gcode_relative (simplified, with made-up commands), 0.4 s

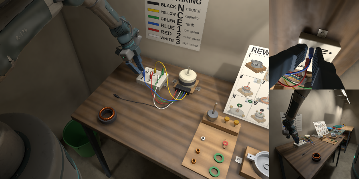R 703 128 886, 14 -32 -94, 98 17 8, 16. Camera 126 -402 1557, 48 50 -72, 65 -75 -8

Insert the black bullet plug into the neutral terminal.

G91 G1 X-25.6 Y-1.6 Z32.0 A12.9 B1.5 C0.1 S15.8
